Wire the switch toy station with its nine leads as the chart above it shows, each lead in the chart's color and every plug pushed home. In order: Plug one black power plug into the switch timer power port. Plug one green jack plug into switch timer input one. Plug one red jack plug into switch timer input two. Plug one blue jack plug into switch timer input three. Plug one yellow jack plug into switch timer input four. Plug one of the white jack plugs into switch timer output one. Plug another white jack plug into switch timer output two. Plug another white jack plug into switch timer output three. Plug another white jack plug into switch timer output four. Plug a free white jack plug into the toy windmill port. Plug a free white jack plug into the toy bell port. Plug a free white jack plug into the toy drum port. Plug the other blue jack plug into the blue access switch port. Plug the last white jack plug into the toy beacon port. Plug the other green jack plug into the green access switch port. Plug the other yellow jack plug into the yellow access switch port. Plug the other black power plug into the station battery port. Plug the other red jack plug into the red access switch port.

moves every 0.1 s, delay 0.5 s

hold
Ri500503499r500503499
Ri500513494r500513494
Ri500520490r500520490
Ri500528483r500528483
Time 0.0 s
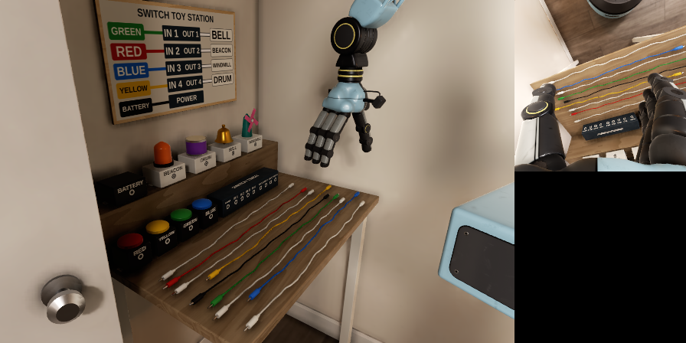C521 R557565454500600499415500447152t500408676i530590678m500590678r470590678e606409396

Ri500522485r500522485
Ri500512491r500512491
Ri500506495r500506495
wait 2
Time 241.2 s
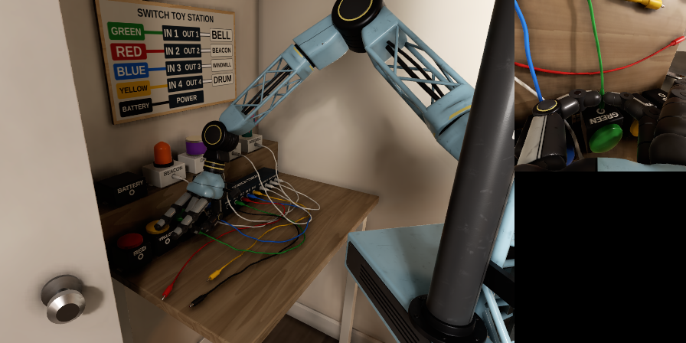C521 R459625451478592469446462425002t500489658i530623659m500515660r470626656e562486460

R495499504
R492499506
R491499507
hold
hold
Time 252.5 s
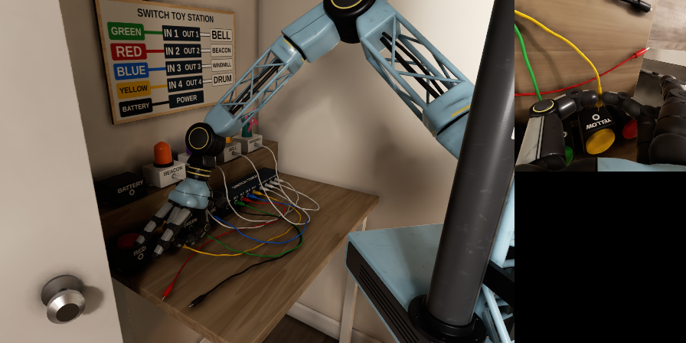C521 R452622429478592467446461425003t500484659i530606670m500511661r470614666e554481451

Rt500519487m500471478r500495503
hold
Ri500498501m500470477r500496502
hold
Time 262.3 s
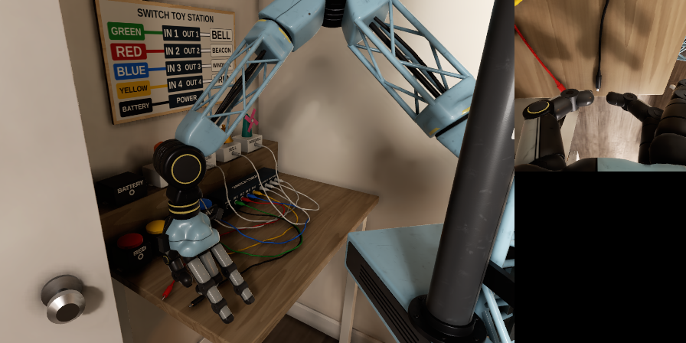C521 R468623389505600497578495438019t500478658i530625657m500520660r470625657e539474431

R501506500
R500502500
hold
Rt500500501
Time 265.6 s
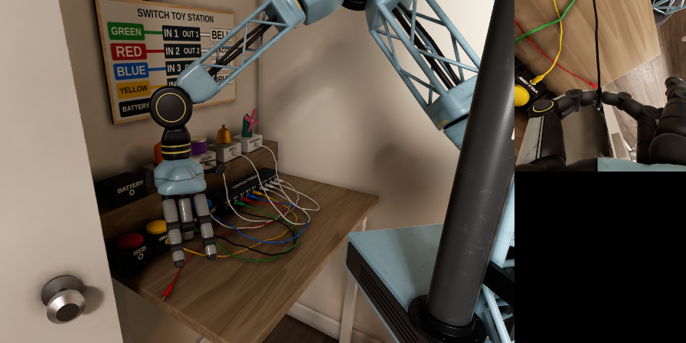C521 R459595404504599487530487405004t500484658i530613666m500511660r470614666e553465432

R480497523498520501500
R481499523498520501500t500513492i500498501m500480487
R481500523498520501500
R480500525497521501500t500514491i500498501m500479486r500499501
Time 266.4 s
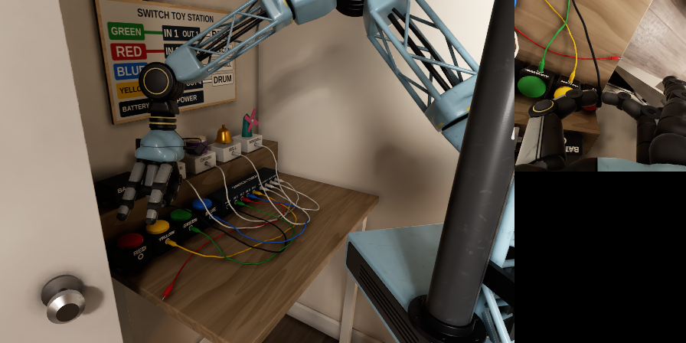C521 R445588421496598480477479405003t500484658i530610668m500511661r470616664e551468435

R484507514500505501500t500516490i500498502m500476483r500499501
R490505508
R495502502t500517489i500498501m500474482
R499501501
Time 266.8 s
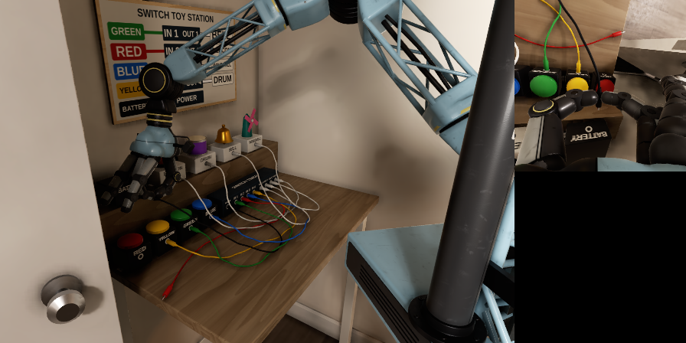C521 R436589432488597478451475416003t500484658i530608669m500511661r470615665e548472437

Rt500517488i500498501m500473480r500499500
hold
Rt500518487i500498501m500472479
R500500500
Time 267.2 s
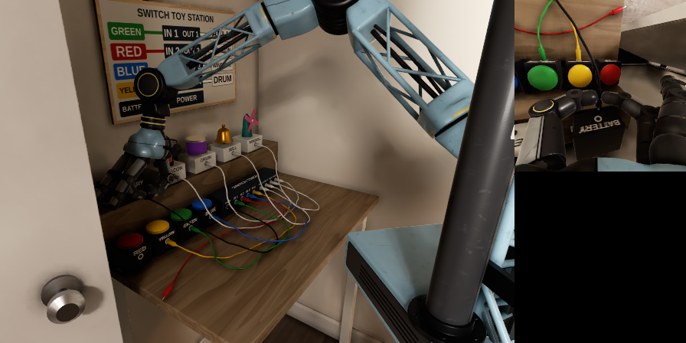C521 R428591438486597479444474422003t500484659i530606671m500511661r470614666e543477439

Rt500519487i500498501m500471478r500504497
R499500501
R497499503t500520486i500498501m500470477
R494499505m500469476r500504497
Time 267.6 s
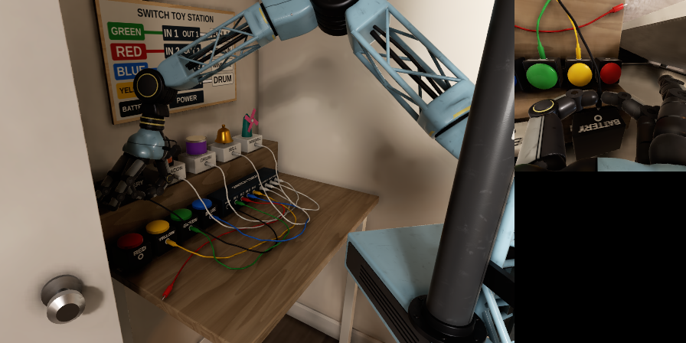C521 R428592438485597479444474421003t500484659i530604672m500511661r470608670e543477439

R493499506
R492500506t500521485i500498501m500468475
R493499506
R494500505t500522484i500498501m500467473r500504497
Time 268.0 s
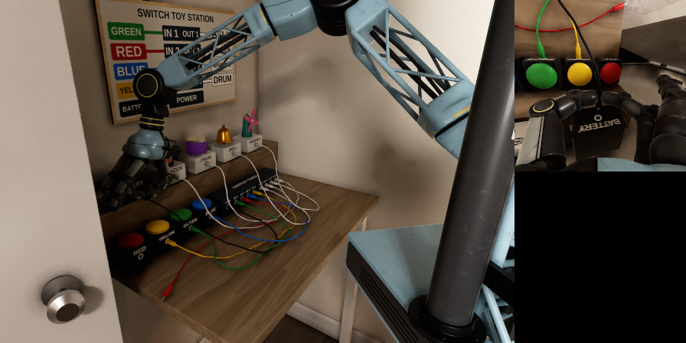C521 R428592439485597479444474421003t500485659i530602673m500511661r470607671e543478439

R495500504
R497500503
R498499502t500523483i500498501m500466472r500504497
Rt500523482m500465471
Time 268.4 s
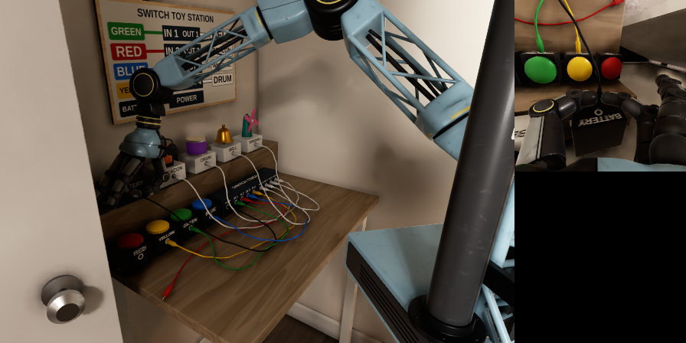C521 R424592441485597479444474421003t500485659i530600674m500511661r470606671e540480440

hold
Rt500524482i500498501m500464470r500504497
hold
R497499502t500524481i500497501m500464469
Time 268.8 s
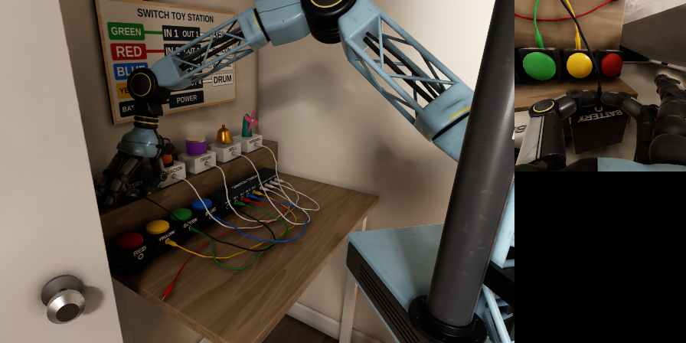C521 R423592442485597479444474421003t500485659i530599674m500511661r470604672e540481440

R495499504
R493499505
R492499506
R492499506
hold
R496499503
R498499502
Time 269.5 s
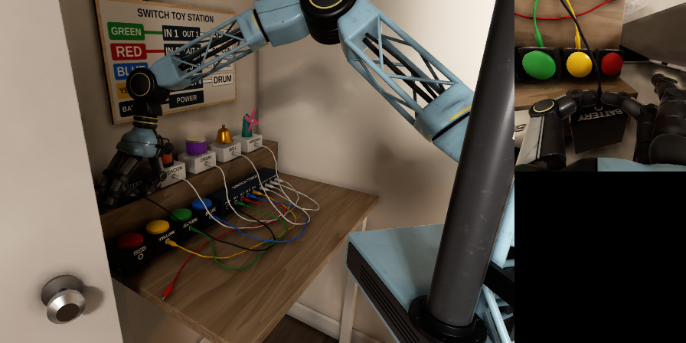C521 R423592442486597479444474421003t500485659i530595676m500511661r470602674e539482441

hold
hold
R499499501t500519487m500471478r500505497
R500499500t500507496m500489494r500502499
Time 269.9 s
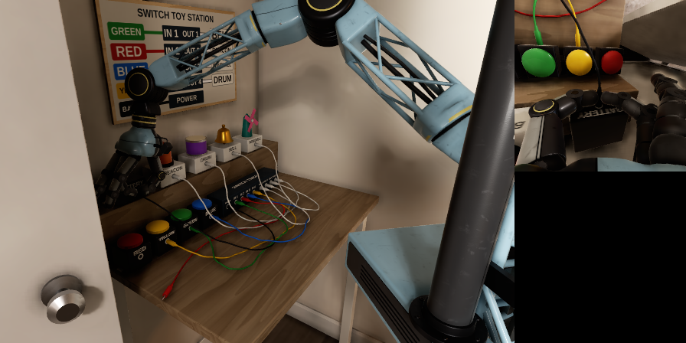C521 R422592443486597479444474421003t500485659i530594676m500511661r470602674e538483441

Rt500499500m500499500r500501500
Rm500501500r500499501
Rt500499500
Rt500498500m500502500
Rt500497500i500506498m500504500r500504498
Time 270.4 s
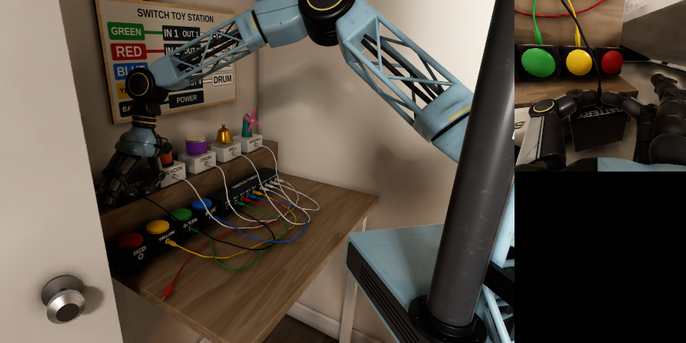C521 R422592443485597479444474421003t500485659i530594676m500511661r470603673e539482441

Rt500494499i500513493m500508499r500509494
Ri500517491r500511493
Ri500516490r500515489
Ri500515490r500514489
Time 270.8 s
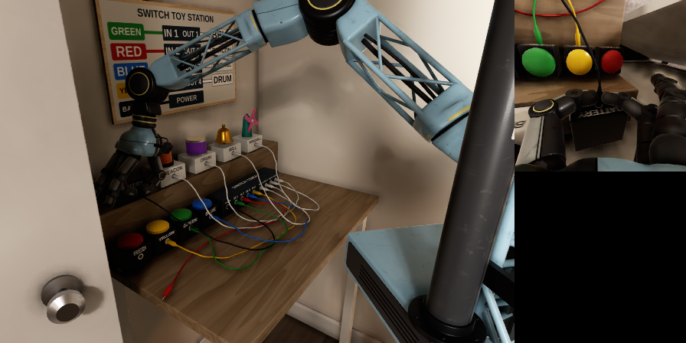C521 R422591443485597479444474421005t500484659i530594676m500512661r470603674e539482441

Ri500512491r500511491
R501499500i500508493r500507494
R502497500i500504496
R504493499501500499500i500502498r500502498
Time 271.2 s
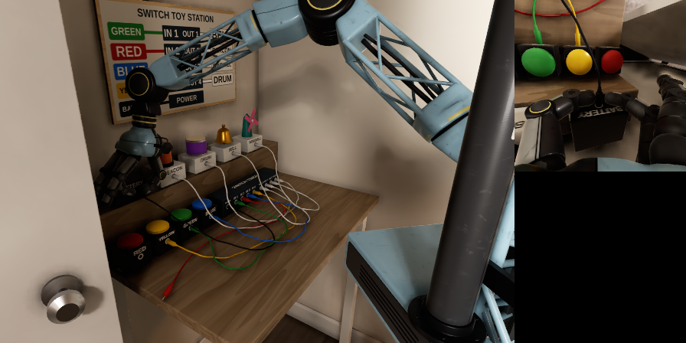C521 R422591443485597479444474421017t500479658i530609669m500519660r470610669e539482441

R508486498502498499500i500503497
R512480495503496498500i500503497
R519476489504490498500i500505496
R522476483504484497500i500503497
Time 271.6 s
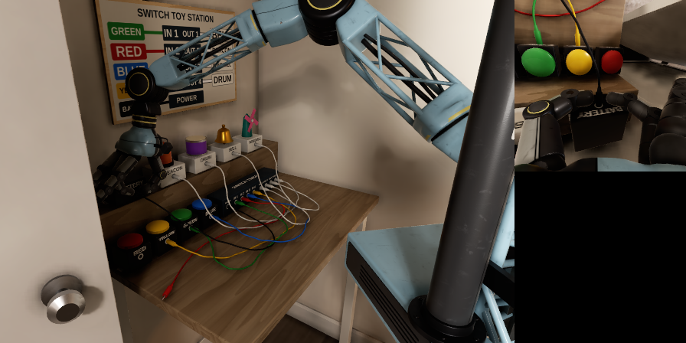C521 R422591443485597479444474421019t500478658i530623659m500520660r470623659e539482441

R521484481503481498500
R517494483503480498500i500505496
R513504484502480498500i500503497
R510508483502480499500
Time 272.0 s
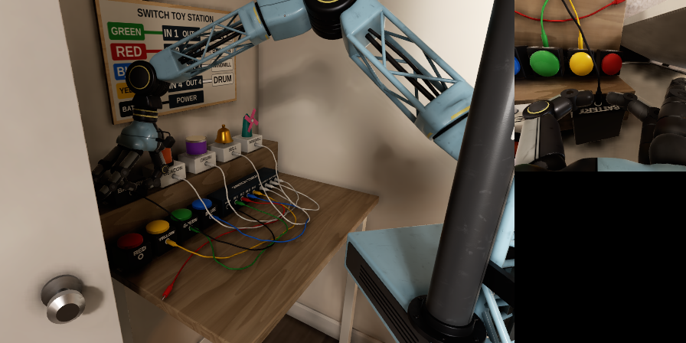C521 R425587442487597481446477419019t500478658i530620661m500520660r470624657e541478438

R508513484501480499500i500505496
R507514485501480499500i500505496
R506516484501480499500
R506516484502481500500i500503497
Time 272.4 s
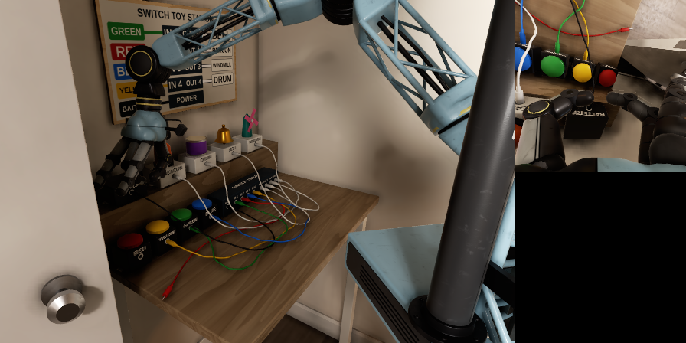C521 R434580434494599484470483406019t500477658i530620661m500520660r470625657e546472435

R507516484502481500500
R507516485501480500500
R507516485501480500500
R507516485501481501500
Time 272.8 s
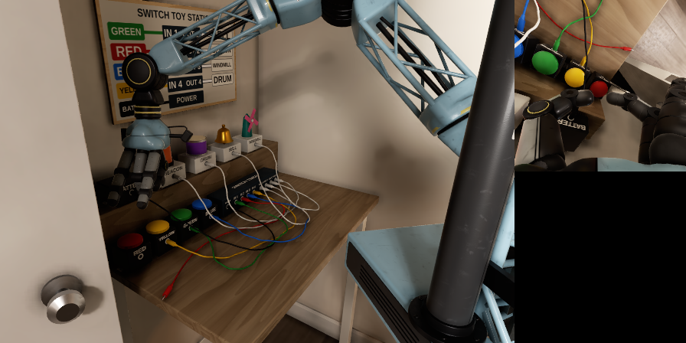C521 R437585428500599485498485401019t500477658i530623659m500520660r470625657e544474436

R506516484502481501500
R507516485502480501500
R506517484501480500500
R507516483501480500500
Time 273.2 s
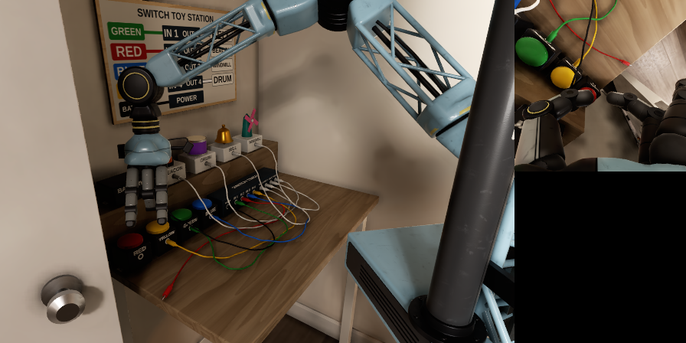C521 R440592422504599488526487404019t500477658i530624657m500520660r470625657e542476437

R507517483501481501500
R508517483501481501500
R508517483501480501500
R507518483501480501500
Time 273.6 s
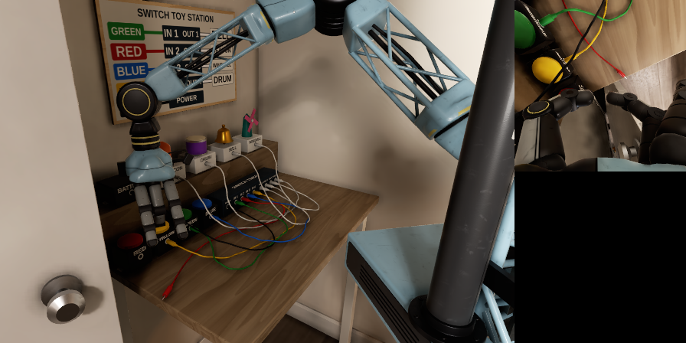C521 R442598416505599491549490413019t500477658i530624657m500520660r470625657e541477437

R508519482501480501500
R508519481501481502500
R509520480500481502500
R508519481500483501500
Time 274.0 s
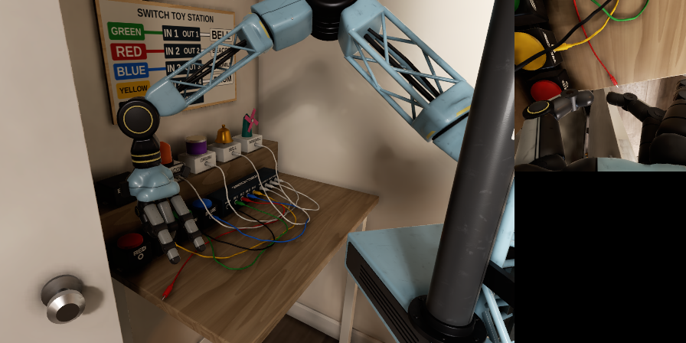C521 R445606409507600494574491433019t500477658i530624657m500520660r470625657e538480438

R507515486500487501500
R504509491500492501500
R502504496500496500500
hold
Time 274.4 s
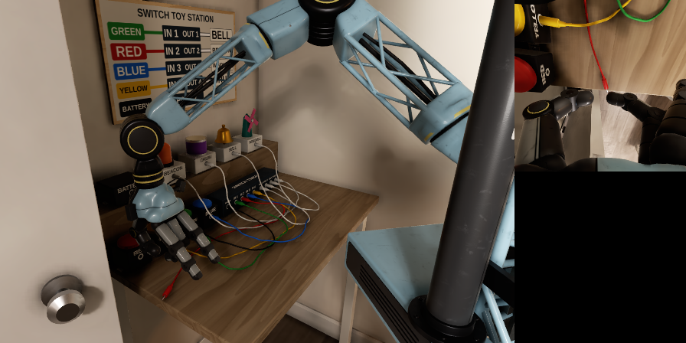C521 R448614401506600498590494456019t500477658i530624657m500520660r470625657e535483438

R500500500
hold
hold
hold
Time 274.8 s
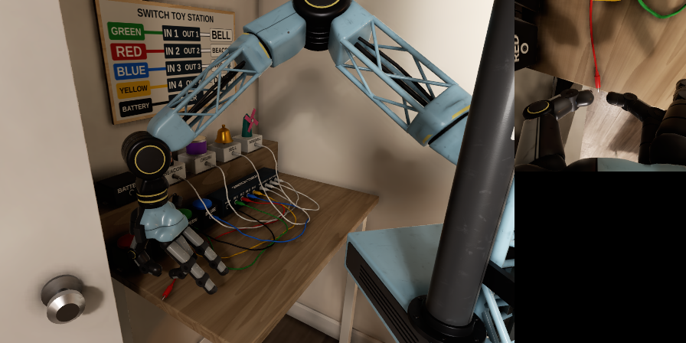C521 R451619396505600499596495472019t500477658i530624657m500520660r470625657e533485438

R501503501500499500500
R501506503500497500500e499506506
R501512506500495500500
R501517508500494500500
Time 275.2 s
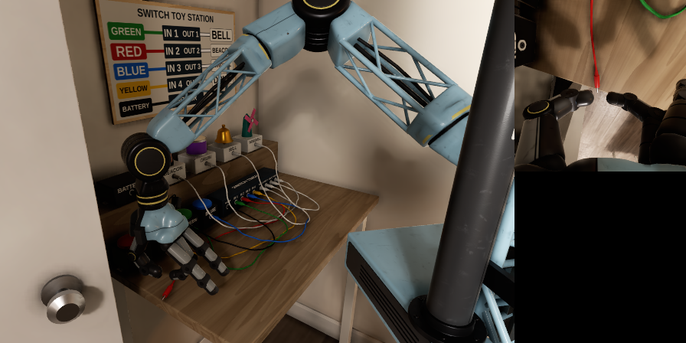C521 R450619396505600499596494472019t500477658i530624657m500520660r470625657e533485438

R501520507500494501500
R501519505500495501500
R501516503
R501513500
R500509500
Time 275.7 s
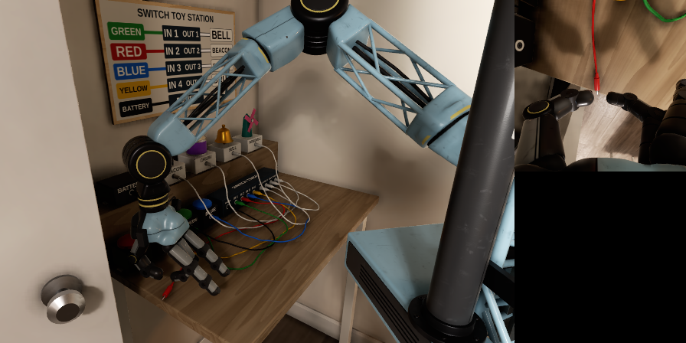C521 R451623398506600499597494477019t500477658i530624657m500520660r470625657e532488441

R500505500
hold
Rt500500501
hold
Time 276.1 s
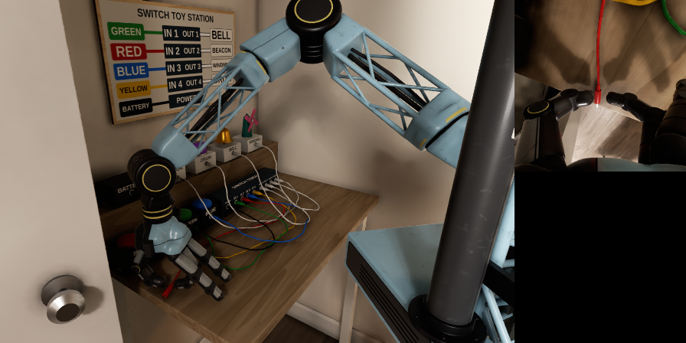C521 R451630399505600499598495483019t500477658i530624657m500520660r470625657e530492442

hold
R501499500500500499500t500502501m500496500
R501497500t500504501m500495500
Rm500495500
R501498501t500504500m500495500
Rt500504500m500495500
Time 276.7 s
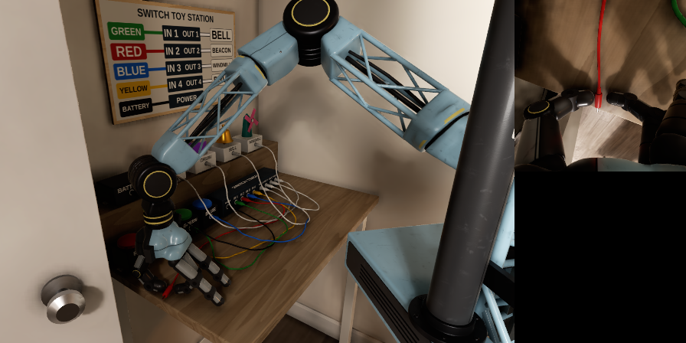C521 R451632399504600499598495483018t500478657i530624657m500520660r470625657e530493442

Rt500504500m500495500
Rt500504500m500495500
Rt500502498i500499501m500495497r500499501
R500500500i500497503r500497503
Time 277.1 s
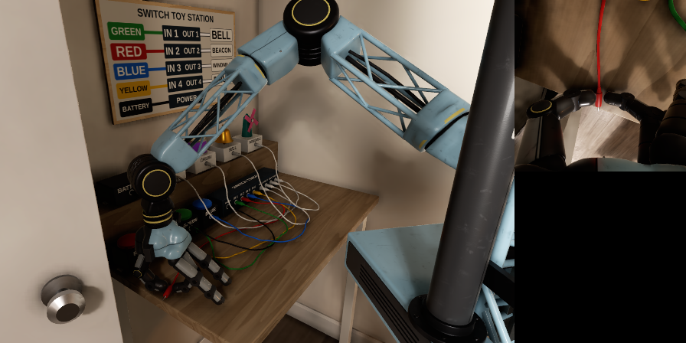C521 R451631399505600499598495483010t500482658i530624657m500515660r470625657e530493442

R500499500t500503497i500496504m500493496r500496504
R500497500t500504498
R500491500500501500500t500505498m500493497
R500486500500503500500
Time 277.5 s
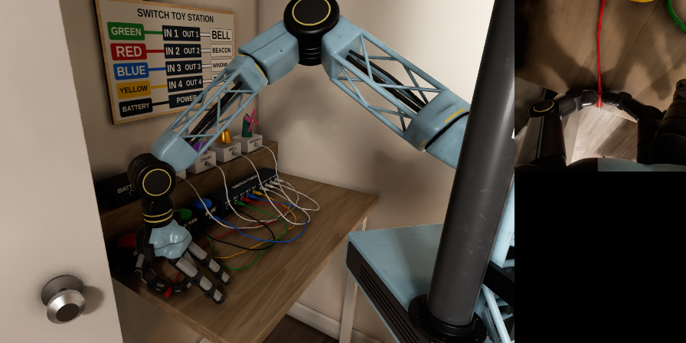C521 R451631399505600499598495483004t500484659i530624657m500512661r470625657e530492442

R500478500500510499500t500506497m500491495
R500473500499516498500
R499473501499519498500i500499501m500490494r500499501
R499478502499520498500
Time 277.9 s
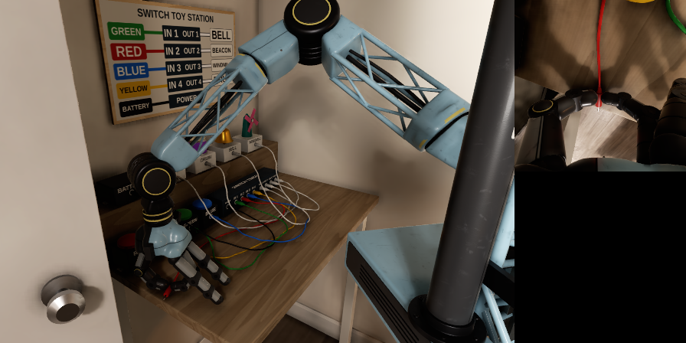C521 R451630399505600499598494482004t500484658i530621661m500511660r470621661e531492442

R499481502499520498500t500507496i500498501m500488493r500498501
R499482502499520498500
R499483503499519498500t500508495m500487492
R498485503499519498500t500509495i500495503m500486492r500495503
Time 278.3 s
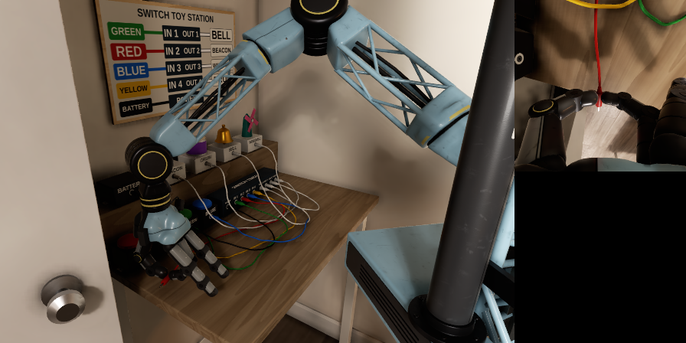C521 R451620399507600497593493464004t500484658i530620661m500511660r470620661e534486440

R498488504498519498500
R498490503498520499500i500495504m500485491r500495504
R498493504498520499500t500510494m500484490
R498494504498520499500
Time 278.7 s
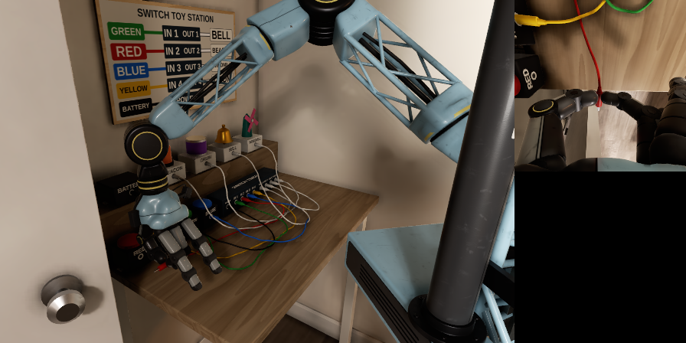C521 R451613400508600494581490442004t500484658i530618663m500511660r470618663e536482438

R498496504498519499500t500511493i500498501m500483489r500498502
R498498504498519499500
R498500504498519499500t500512493i500498501m500481488r500498501
R498501505498520499500r500500499
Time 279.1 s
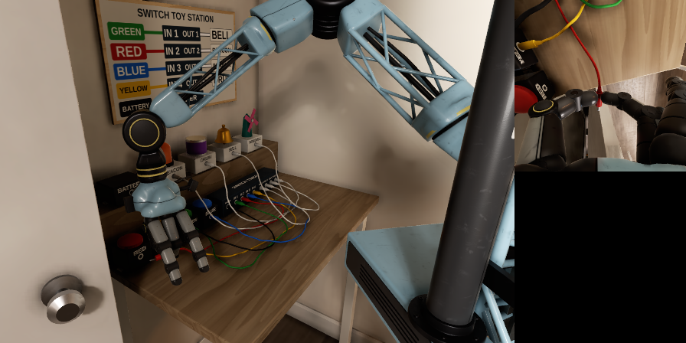C521 R450609401508599490561487422004t500484658i530613666m500511660r470613666e538479436

R498502504498520499500t500513492i500498501m500480487r500500499
R498503503498519500500m500479487r500498501
R497504504498519500500
R498504505498520500500t500514491i500499501m500478485r500497502
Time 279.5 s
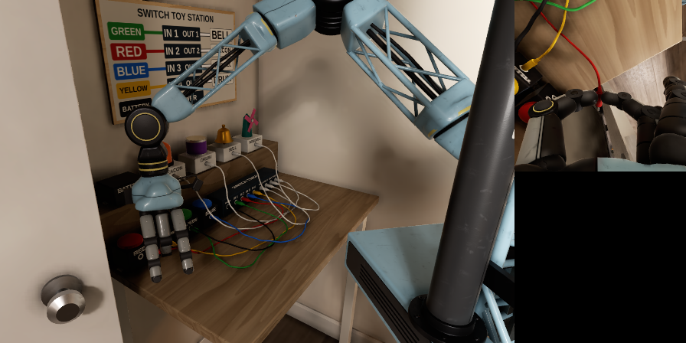C521 R449607403506599485537484408003t500484658i530611667m500511660r470612668e539477436

R497505505498520500500
R497506504498519501500t500515490i500498502m500477484r500498501
R497506504498519501500
R497507505498520501500t500516490i500498501m500476483r500498501
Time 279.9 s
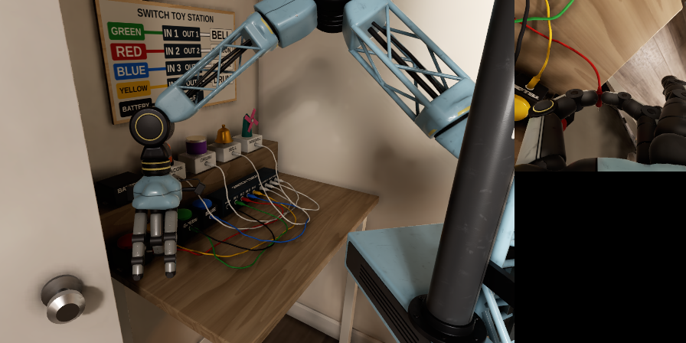C521 R447609404502598481507481402003t500484658i530608669m500511661r470609668e540475435

R496508505498520501500i500498501m500475482
R496510506498519501500
R494512506498519501500t500517489i500499501m500474481r500498501
R492516508498518502500
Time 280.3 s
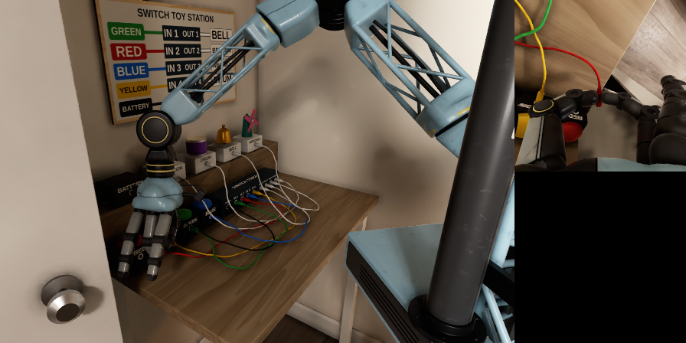C521 R446611406496598479479478405003t500484658i530607670m500511661r470607670e541474434

R489519509499512501500t500518488i500498501m500473480r500498502
R489520509500506501500m500472479r500498502e489518510
R490516507
R494511504t500519487i500498501m500471478r500498501
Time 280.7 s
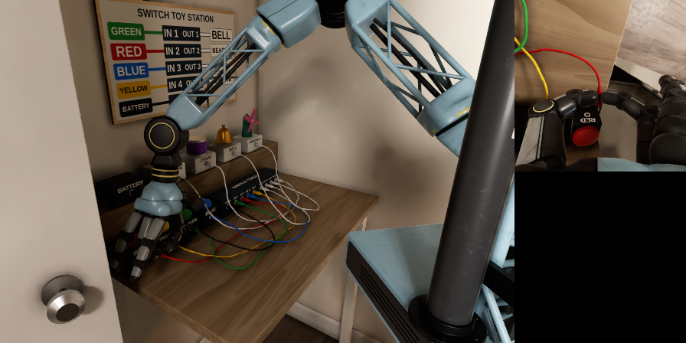C521 R444615408490597478456476413003t500484659i530606671m500511661r470606670e541474433

R497504502
Rt500520486i500498501m500470477r500498501
Ri500498501m500469476
hold
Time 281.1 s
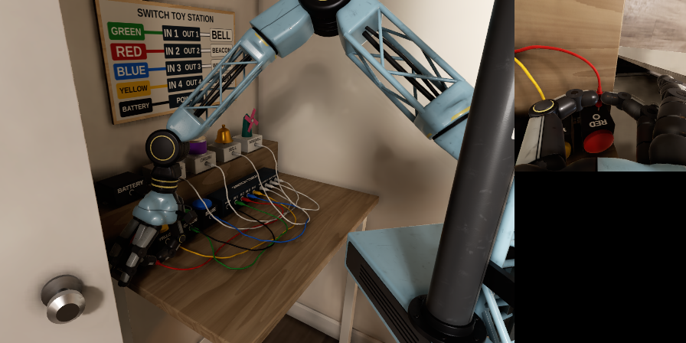C521 R439623412486597479444474421003t500485659i530603672m500511661r470603672e536480436

Rt500521485i500498501m500468475r500498501
R499500501
R498500502t500522484i500498501m500467473r500498501
R495500503
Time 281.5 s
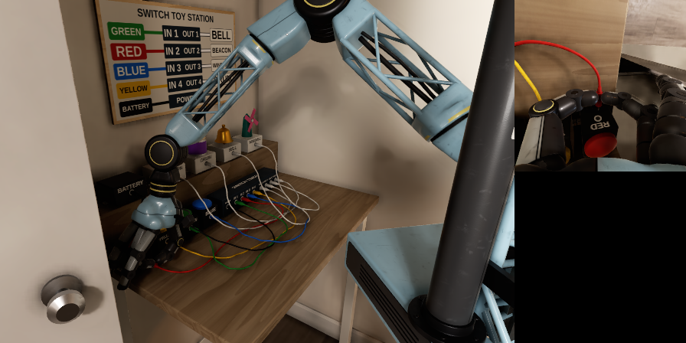C521 R439624413485597479444474421003t500485659i530602673m500511661r470602673e535481436

R493499505i500498501m500466472r500498501
R493499505
R493499505t500523483i500498501m500465471r500498501
R494499505
R495500504t500524482i500498501m500464470r500498501e499507507
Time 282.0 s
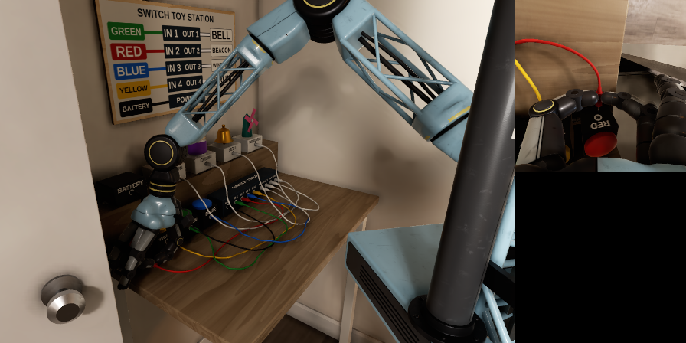C521 R437624413485597479444474421003t500485659i530599674m500511661r470600674e535481436

R496500503i500498501m500464469r500497501
R497500502
hold
hold
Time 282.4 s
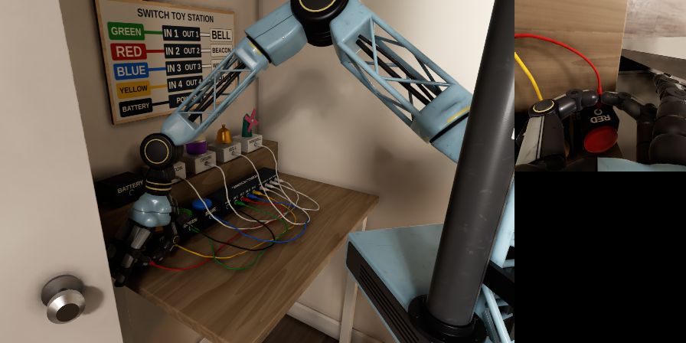C521 R435624415485597479444474421003t500485659i530598675m500511661r470598675e534483437

R496499503
R493499505
R492499506
R492499506
